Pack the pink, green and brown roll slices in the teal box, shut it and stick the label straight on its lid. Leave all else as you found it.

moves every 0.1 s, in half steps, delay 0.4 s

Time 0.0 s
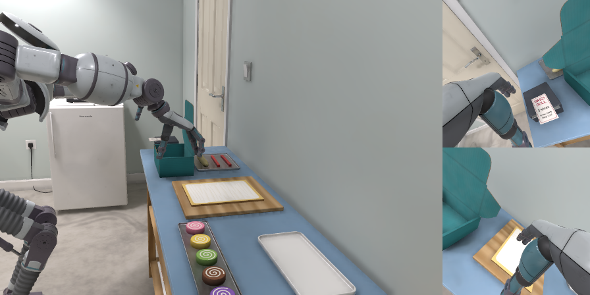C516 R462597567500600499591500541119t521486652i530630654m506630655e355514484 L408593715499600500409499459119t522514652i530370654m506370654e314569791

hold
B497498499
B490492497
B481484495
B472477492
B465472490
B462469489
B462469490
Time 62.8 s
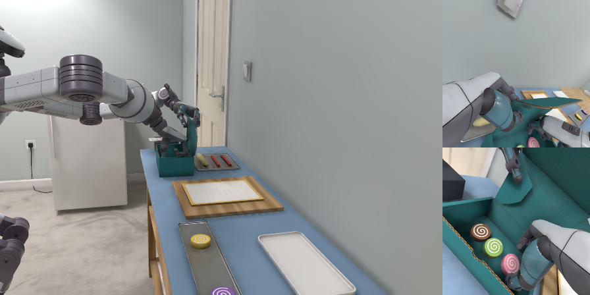C516 R452626627505600492589500546045t521513653i521602655m509554593e400530514 L461593667502553415400497496001t527454651i532432653m506434654e326594734

hold
hold
hold
R502502500
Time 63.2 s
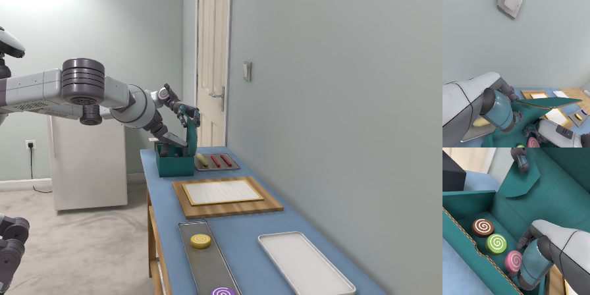C516 R452631627504600492589500546045t521513653i521602655m509554593e400532515 L461593667502553415400497496001t527454651i532432653m506434654e326594734

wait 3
R505504497t500504501i500497500
Rt500506501i500496500
Ri500496500
Rt500504500i500495500
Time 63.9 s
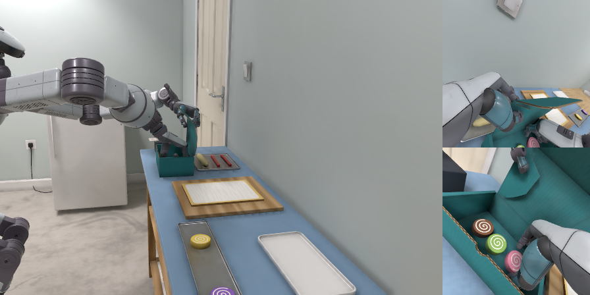C516 R452631627504600492589500546045t521513653i521602655m509554593e400532515 L461593667502553415400497496001t527454651i532432653m506434654e326594734

Rt500503500i500495500
Rt500503500i500496500
Rt500503499i500496499
Rt501507499i501493499m500500497
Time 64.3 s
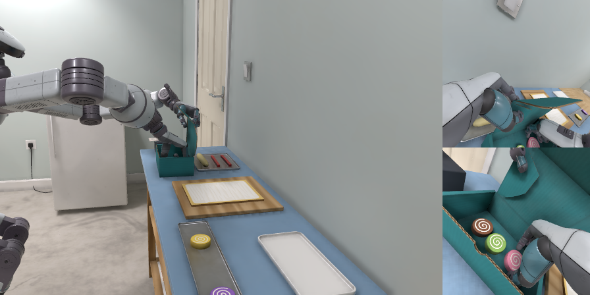C516 R452631626504600492589500546038t521519654i522599655m509554593e400532514 L461593667502553415400497496001t527454651i532432653m506434654e326594734

R503502503t501509499i501490499m500499496
R503500505
R500500508t500509499m500500496
R499502512t500507499i501494499m500500496
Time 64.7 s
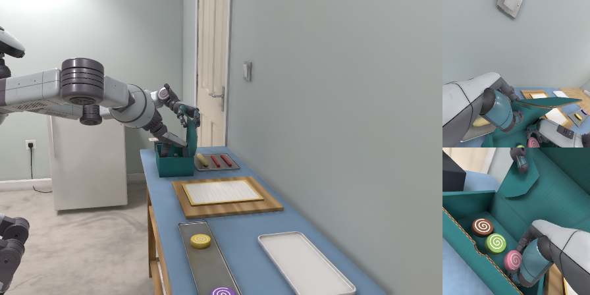C516 R452631626504600492589500546033t521521653i522594654m509554592e400532514 L461593667502553415400497496001t527454651i532432653m506434654e326594734

R501506513t500505499i501496499m500500496
R502508509t500503500i500498500m500500496
R503508505t500502500m500501498
Rt500501500i500499500m500501501
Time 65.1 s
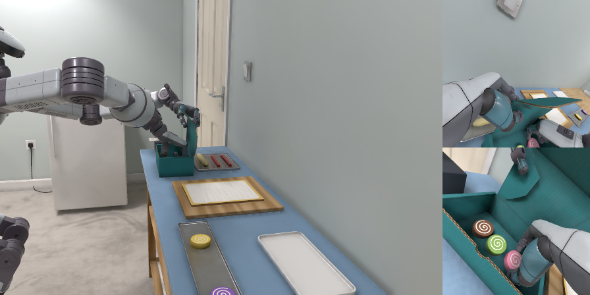C516 R452630628504600492589500546030t522523653i522592655m509554587e400531515 L461593667502553415400497496001t527454651i532432653m506434654e326594734

Rm500500503
Ri500499500m500500504
Rt500501500m500500502
Rt500501500i500499500m500500499
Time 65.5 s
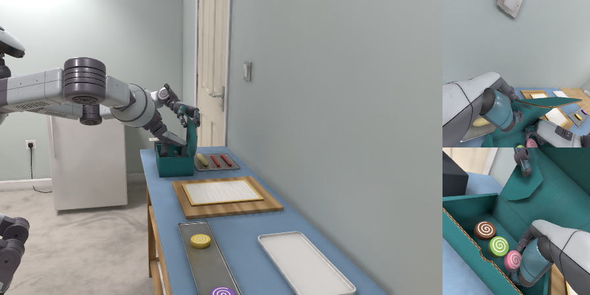C516 R452631629504600492589500546030t522523653i522592655m509554583e401532517 L461593667502553415400497496001t527454651i532432653m506434654e326594734

Rt500499500i500500499m500500497
Ri500501500m500500498
Rt500499500
Rt500499500i500502500
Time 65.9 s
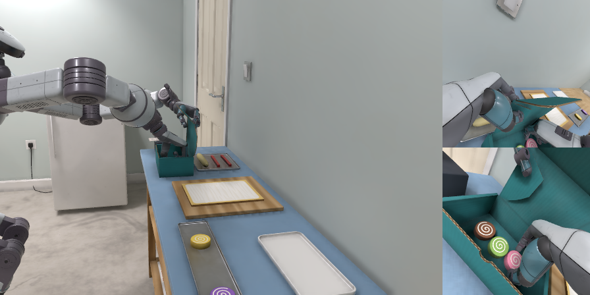C516 R452631629504600492589500546031t522523653i522593655m509555587e401532517 L461593666502553415400497496001t527454651i532431653m506434654e326594734

Rt500497500i500503500
Rt500494500i500506500m500500502
Rt500492500i500508500m500500505
Rt500494500m500500506
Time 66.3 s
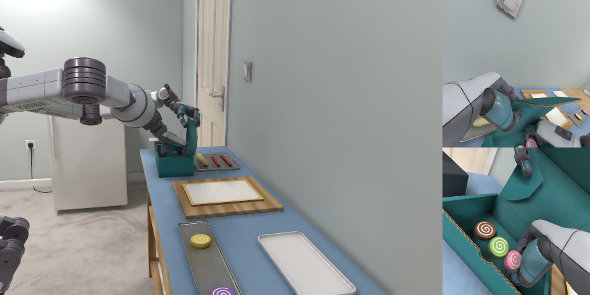C516 R451631629504600492589500546033t521522653i521594655m509555584e401532517 L461593666502553415400497496001t527454651i532431653m506434654e326594734

Ri500503500m500500505
Rm500500503
R504500501m500500502
R504484501
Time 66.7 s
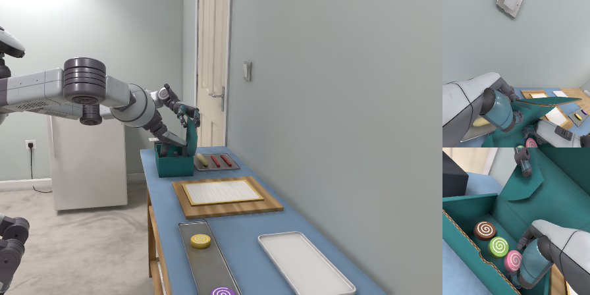C516 R451631629504600492589500546043t521515653i521601655m509554588e401532517 L461593666502553415400497496001t527454651i532431653m506434654e326594734

R502466500
R498446500501500496500
R493432496504500491500e484474470
R487418485507502485500e478474454
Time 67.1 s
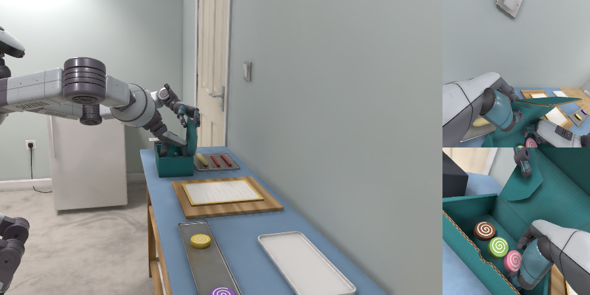C516 R452630629504600492589500546046t521513653i521603655m509554592e401531517 L461593666502553415400497496001t527454651i532431653m506434654e326594734

R482416469512502482500e469480429
R482424445520502482500
R487440421526504485500
R507456407532506487500
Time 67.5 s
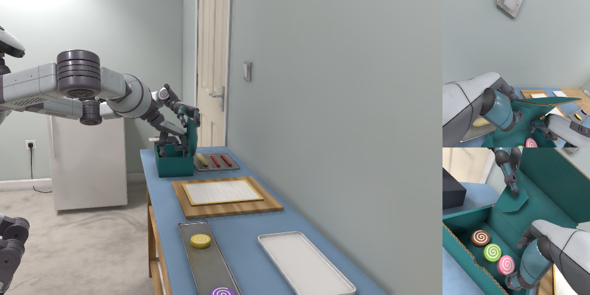C516 R450617628509599494589494546046t521513653i521603655m509554592e398526513 L461593666502553415400497496001t527454651i532431653m506434654e326594734

R525466405534508485500
R541476409534508485500
R549480417533506483500
R564484436533506483500
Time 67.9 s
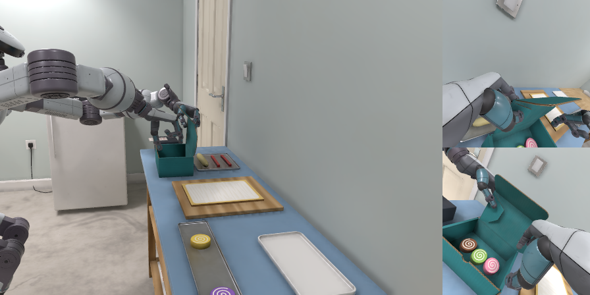C516 R447600616522597510588476541046t521513653i521603655m509554592e389525493 L461593666502553415400497496001t527454651i532431653m506434654e326594733

R575486457533508483500
R590490483533508481500e500550490
R600492502532508478500e520550513 Le500508498
R607494516532506478500e534548530 Le497508497
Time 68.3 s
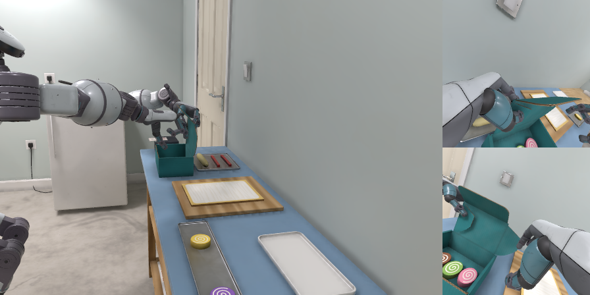C516 R456593598535588531585456528046t521513653i521603655m509554592e375537468 L461593666502553415400497496001t527454651i532431653m506434654e326594734

R607492526529506480500e543546545
R594492546522506484500
R574488562514504491500
R542494548507502495500
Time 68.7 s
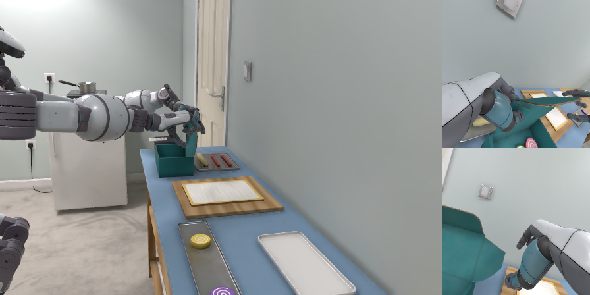C516 R475589596549573548579440511046t521513653i521603655m509554592e373547465 L461593666502553415400497496001t527454651i532431653m506434654e326594734

hold
R506506501
hold
hold
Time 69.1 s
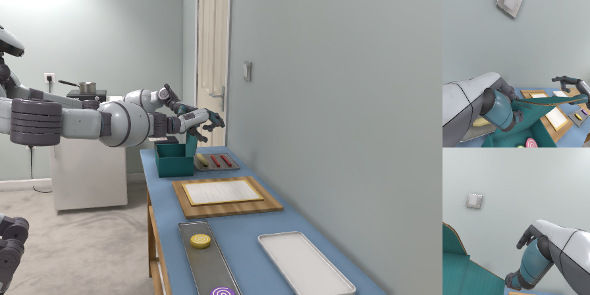C516 R492585606556561556573432500046t521513653i521603655m509554592e383553476 L461593666502553415400497496001t527454651i532431653m506434654e326593733

hold
hold
R506508501
hold
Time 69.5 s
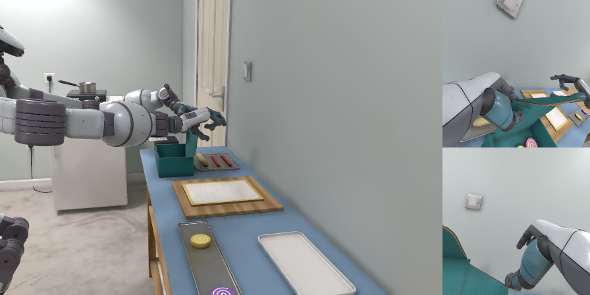C516 R493584606557560556573432499046t521513653i521603655m509554592e385554478 L461593666502553415400497496001t527454651i532431653m506434654e326594733

hold
hold
R485506501
R469508501
R462510504
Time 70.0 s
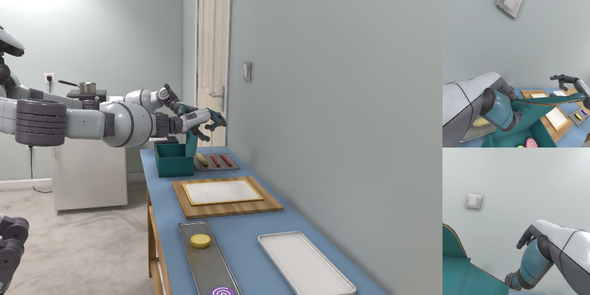C516 R493585606557560556573432499046t521513653i521603655m509554592e385554479 L461593666502553415400497496001t528454651i532431653m506434654e326594733

R463514510
R464514516
R465512517e500494500
R465508517t502499500e502482502
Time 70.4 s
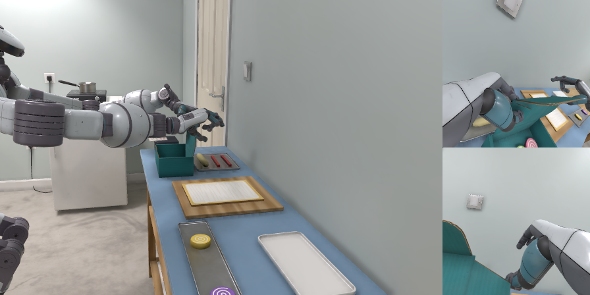C516 R490585606557560556573432499045t521513653i521603655m509554592e384554477 L461593666502553415400497496001t527454651i532431653m506434654e326594733

R464504516
R467502521
R472504526
R476506532t502498500
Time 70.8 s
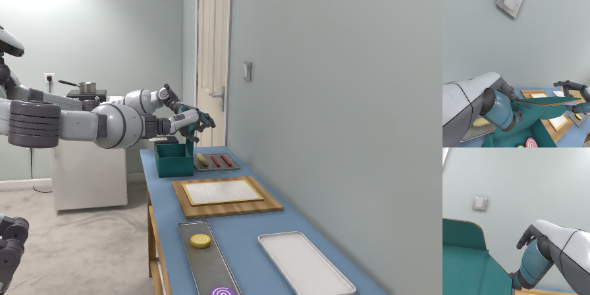C516 R481587608557560556573432499044t520514653i521603655m509554592e383554475 L461593666502553415400497496001t527454651i532431653m506434654e326594733

R480506536
R480508536
R480508534
R488508524
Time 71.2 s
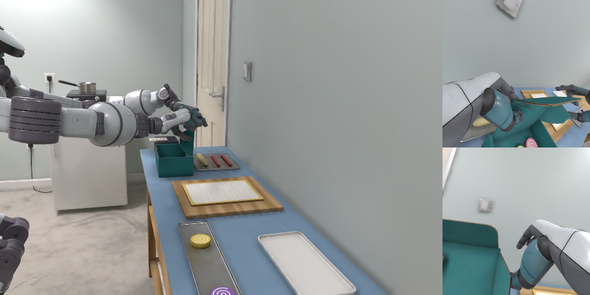C516 R473587612557560556573431499044t521514653i521603655m509554592e383552476 L461593666502553415400497496001t527454651i532431653m506434654e326594733

hold
Rt503498500
hold
R502504500t501501500i500498500 L500526498502500500500
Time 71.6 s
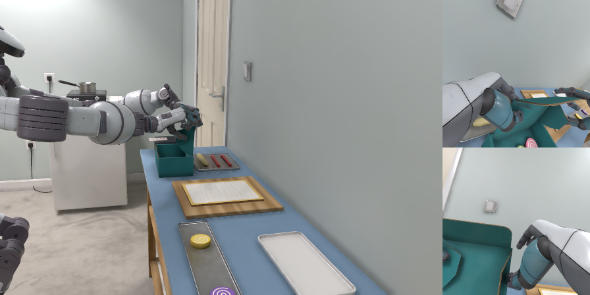C516 R468588619557560556573431499045t521514653i521603655m509554592e387552480 L461593666502553415400497496001t527454651i532431653m506434654e326594733

R492512500t500506500i500495500 L489524495505500489500
R480520498t500509500i500491500 L477522493507500477500
R476524497500500500500t500505500i500499500 L469520491509500471500
R479522495t502509499i501491499m500500499 L469520491509500469500
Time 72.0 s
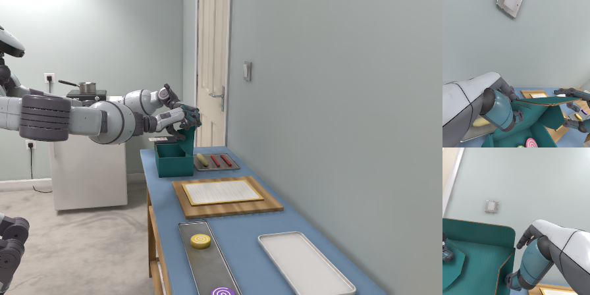C516 R467588620557560556573431499046t521513653i521603655m509554592e387552481 L461593666502553415400497496001t527454651i532431653m506434654e326594733

R478524497t503522497i503479497m500500496 L471520491509500469500e453536518
R478524497t504534492i505466492 L469520491509500469500
R480524498t504534491i505469491m500500496e498500498 L469520491509500469500
R480526500t501486503i498514503m500500503e502488502 L471520491507500469500
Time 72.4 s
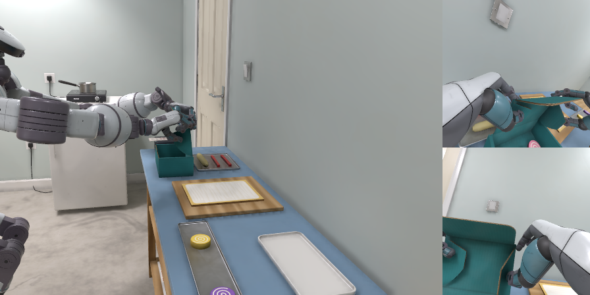C516 R463591619557560556573431499036t520519653i521597655m509554592e386553480 L456593665512556418401516496001t527454651i532431653m505434654e319599736

R479528501t500470507i496525505m500499504e502496502 L476520490507500469500
R483530502t500464507i495530505e500506498 L476520490507502469500
R488526499t502476502i498508501m500500502e502508502 L474522488507502469500
R488526497i500498499 L474524488507500469500
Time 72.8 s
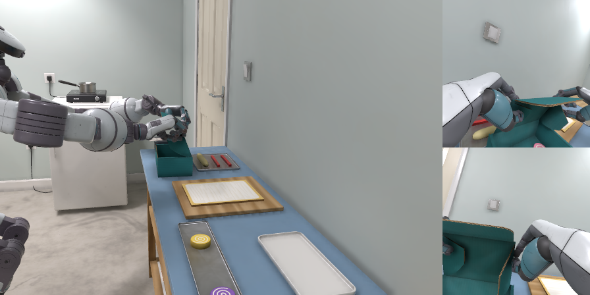C516 R458595618558560556573431499000t522552646i526569649m509554588e385555478 L450594664527557422408540497001t526453651i532431653m505433655e310606740

R488526497t503494500i501494499 L476526490507500467500
R490522492t503500500 L479526491507500469500
R488502464498498500500t502504500 L487520493504500480500
R483478441492496498500t502507500
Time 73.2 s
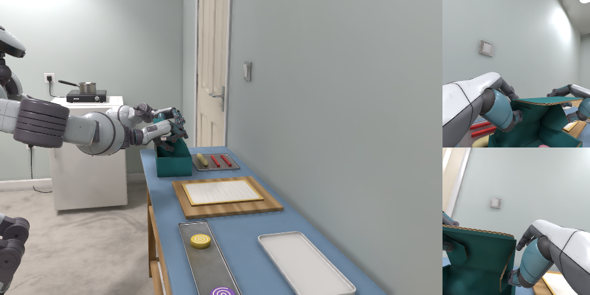C516 R454601618557560556573431499041t520514654i521597655m509554593e385555478 L445597663539553425420560501001t526453651i531431653m505433655e302616739

R475454455482492498500t501508499
R469444491472488498500t500508499
R470438516466486496500t499507499
R471438520464486496500
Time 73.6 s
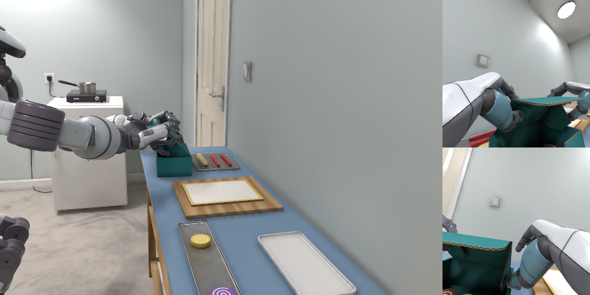C516 R451603612557561555572431501039t522514654i522592654m509554593e383556475 L442600662549548427433574503001t526453651i531431653m505433655e296629732

R468440524466486496500
R469446530470488497500
R467462548476490499500
R466478568484494498500e539454562
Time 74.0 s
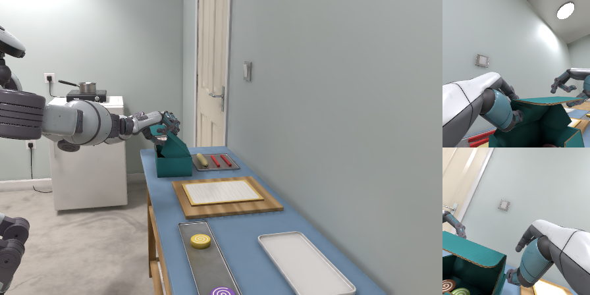C516 R445591610555570546569431522030t522523653i522592654m509554593e376548468 L442600661549548427433574503001t526453651i531431653m505433655e296630732

R468492587492496500500e553464584
R467504599e560470598
R466508605e563490611
R467508599e556498607
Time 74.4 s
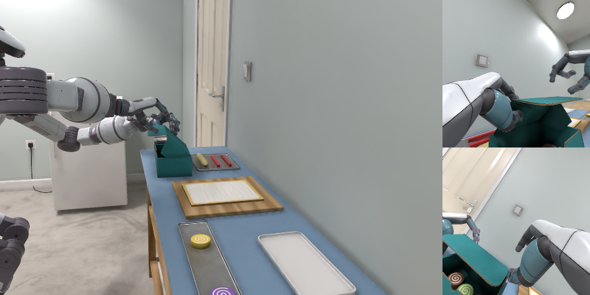C516 R437581618553577536565436541029t522524653i522592654m509554593e378534472 L442600661549548427433574503001t526453651i531431653m505433655e296630732

R480506561e532498567
R493502521500500498500e511500525
hold
hold
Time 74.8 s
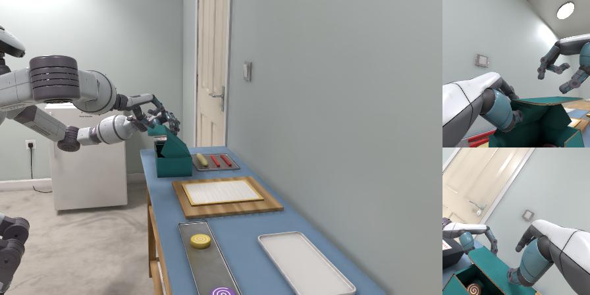C516 R430581639552578535565437543029t522524653i522592654m509554593e390529492 L442600661549548427433574503001t526453651i531431653m505433655e296630732

Lt501475489m501513493
hold
R500500500
R498496498
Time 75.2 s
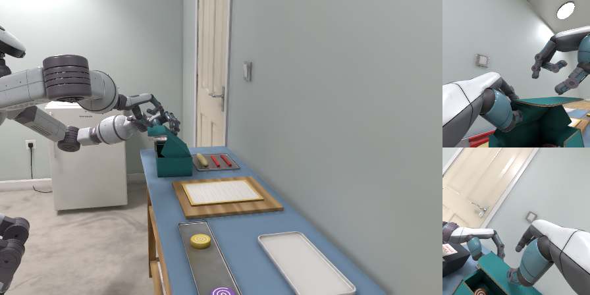C516 R428582644553578535565437543029t522524653i522592654m509554593e394528501 L442600662549548427433574503001t526453651i531431653m505433655e296630732

hold
hold
hold
R504520501500502500500
R506540499500504500500
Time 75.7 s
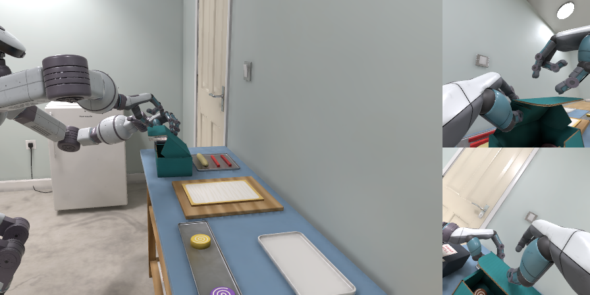C516 R428581644553578535565437543029t522524653i522592654m509554593e394528501 L442600662549548427433574503001t526453651i531431653m504433655e296630732

R510550500
R512546501500502500500
R518546504
R525544506t499500501 L502504500
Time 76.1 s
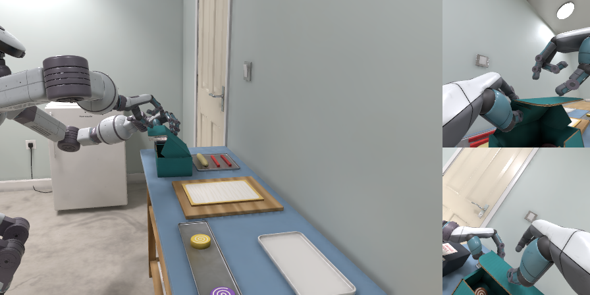C516 R428584644553578534565437542029t522524653i522592654m509554593e394529501 L442600662549548427433574503001t526453651i531431653m504433655e296630732

R531540507t499499501
R533534507 L502504500500500500500
R520532504 L494508499502500490500
R508532502t499499500 L488516497504500480500
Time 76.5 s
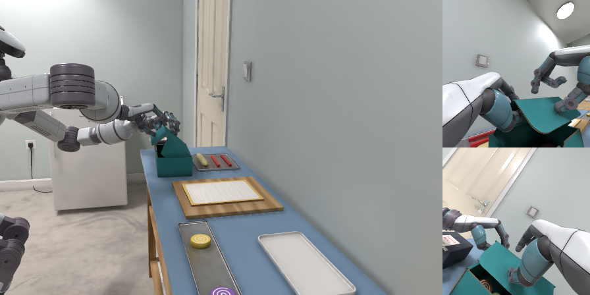C516 R431593644553578533566437542027t522526653i522592654m509554593e397534504 L441600662549548427433574503001t526454651i531431653m504433655e296630732

R500530500 L484522496505500477500
R498528500 L484524496505500477500
R496524499 L486524497505500477500
R496518499 L488522497505502479500
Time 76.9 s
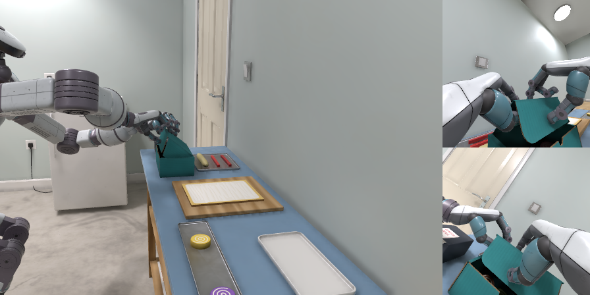C516 R436600645553578533566437542028t521524654i522592654m509554593e398538505 L441602661551546428437577504001t526454651i531431653m504433655e295633730

R498510500 L492516498503502486500
Rt500504500
hold
Rt500505499
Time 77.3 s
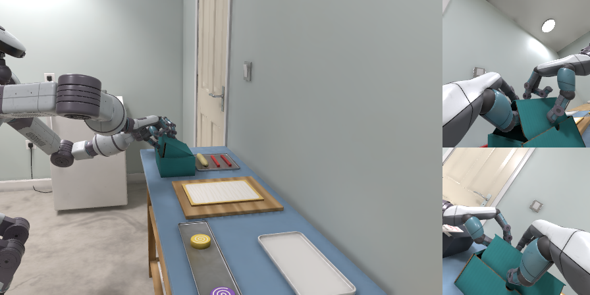C516 R435606645553578533566437542031t521522654i522592654m509554593e399541506 L439605661560539430452588508001t526454651i531431653m504433654e292646717

Rt500503499i500502500 Lt501481493i498513495m502509496
Rt500502499i500503500 L500504500502500502500t500493498i499505499m501503499
L498504500505502505500t500501500i501500500m499500500
L498504500507502506500i501500500m499500500
L498504502507502506500i500500499m500500499e497478530
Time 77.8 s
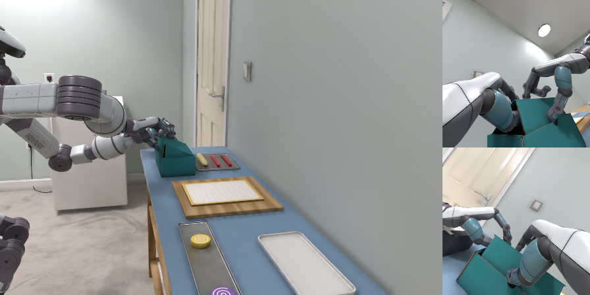C516 R435607645553578533566437542031t521522654i522592654m509554593e399542506 L438606661561537430456590509001t526454651i531431653m504434654e291650711

L498502502507502506500t500501500i500500499m501500499
L498502500507502506500t500502500i500499499m500498499
L498500502507502504500t498507500i500494500m500493499
L498500502507502504500t496513501i499488500m500487499
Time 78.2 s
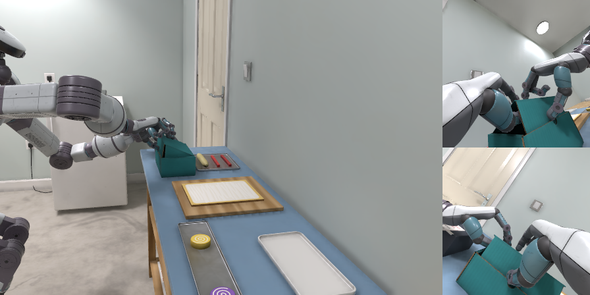C516 R435607645553578533566437542034t521520653i522595654m509554593e399542506 L438607661560540431454588512006t526456652i532428654m504431655e291648714

Rt500504500 L498498502507502504500t495515500i499485500m501485498
L497498503505500503500t496513500i498489500m502490500
Rt500501500 L494496507503500503500t497509501i499498501m502497501
L491496514i500503501m501501501
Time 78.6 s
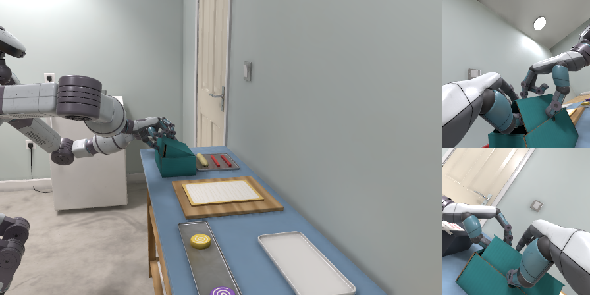C516 R435607645553578533566437542033t521521653i522595654m509554593e399542506 L437607661558546432452586517017t525462652i532422654m504425654e291644719

Rt500499500 L487494522502500500500i500505501
L484492527t499502500i500503500
Rt500498500 L481490537t499501500e480490518
R498502500 L478490544t499499500e477488521
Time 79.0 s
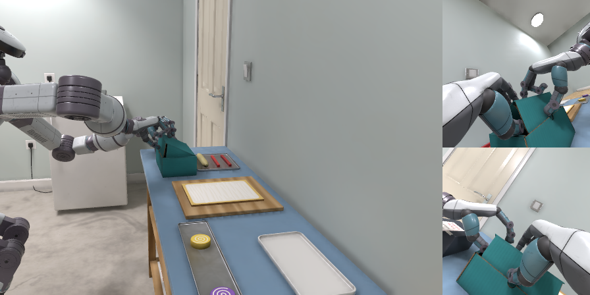C516 R435606645553578534566437542030t521524653i522595654m509554593e399542506 L436606662556550434450584521042t521475653i530411654m506414654e291641723

R495502497497496505500 L473488547502494500500t501495500
R489502493494492509500t500499500 L470490544503486503500t502494500
R488502491493492511500 L465488535505476503500t501494500
R486506491493494511500 L463488527508470502500t501496500
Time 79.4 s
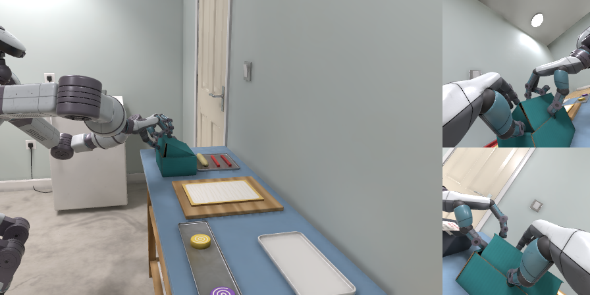C516 R435606645553578534566437542032t521523653i522595654m509554593e399542506 L432604669557550435450584521041t520477653i530415655m506415654e287639727

R489510493494496509500i500497500 L467490517506472501500
R493512496494498509500i500496500 L473492510504480501500
R497514497494498507500i500495500 L478494505504484501500
R496514499494500507500 L480496508506482501500e477554464
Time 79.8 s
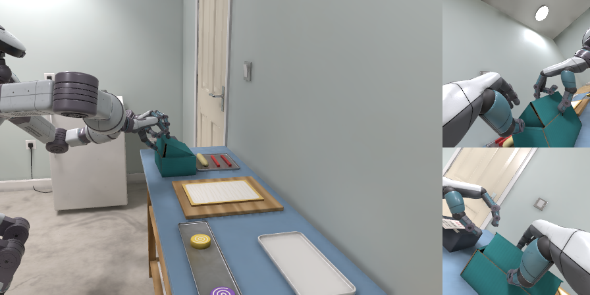C516 R432607644547582533567443547034t521522653i522597654m509554593e398540504 L426602678563553444446582517035t521471653i530415655m506415654e277634736

R494520499493500511500i500495500 L475494513506476501500e479594430
R492522498491500512500 L467494519508468502500
R492522498492500510500i500496500 L462492522509464504500
R496520499494500509500 L462490524509462504500
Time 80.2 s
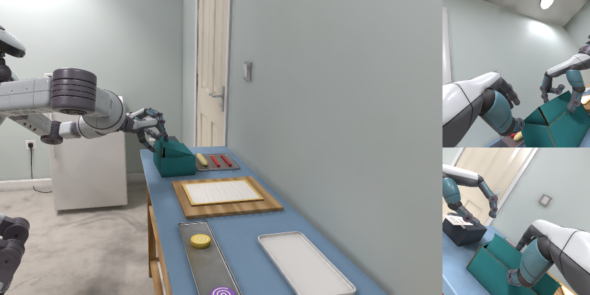C516 R431610643542586530569448551033t521522653i521596655m509554593e397538503 L420601681571556457443581512034t521469653i530415655m506415654e267625745

R498518500494500507500 L462492524509462504500
R500520500 L462494522510462502500
R502522500497500503500 L465494521509462504500
R502526500497500505500 L465494521509462504500
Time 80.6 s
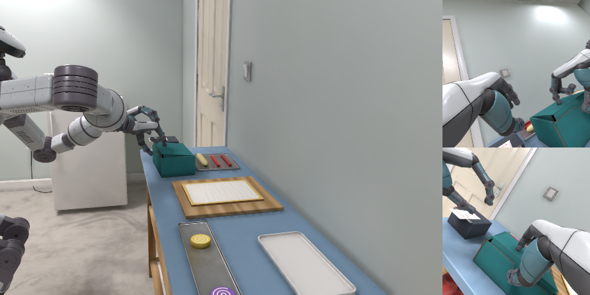C516 R429614642535590526573456553033t521522653i521595655m509554593e398536505 L413599686577559477440580503034t521469653i530415655m506415654e262645729

R502522500i500495499 L465492521509462504500
R502520500495500503500i500495499 L465494519509462504500
R500524500495500505500 L477494513507474504500
R502528500i501493500
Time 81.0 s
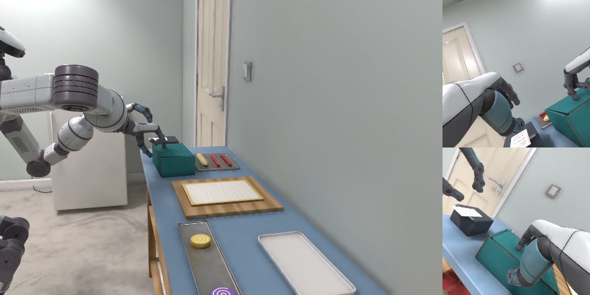C516 R428617642533591524574459553033t521522653i521596655m509554593e398536506 L405597691579561502440579491034t521469653i530415655m506415654e262659710

R504528501i501491500 L503504503
R504528501494500507500i501490500
Ri501489500
Ri501488500 L504504501
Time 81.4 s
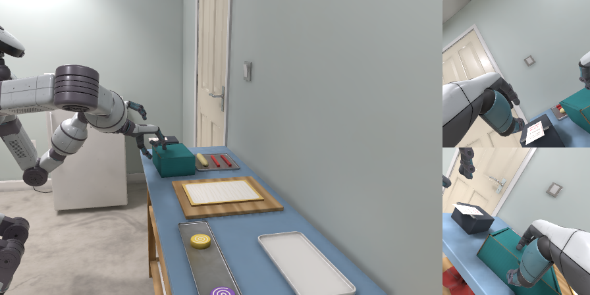C516 R428618642533591524574459554035t521522653i521598654m509554593e398536507 L398595696576561522441579482034t521469653i530415655m506415654e265666696

hold
Ri502487499
Ri502487499 L506504501
Ri502486499 L508506502
Ri502486499 L508508502
Ri502485499
hold
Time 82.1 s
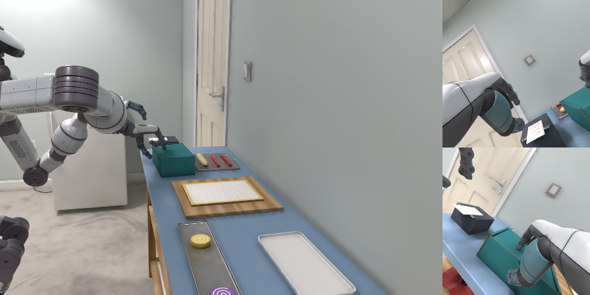C516 R428618642534591524574459553034t521521653i521598655m509554593e398536507 L398595696576562522441579483034t521469653i530415655m506415654e265666696

hold
Ri502484498
hold
Ri502483498
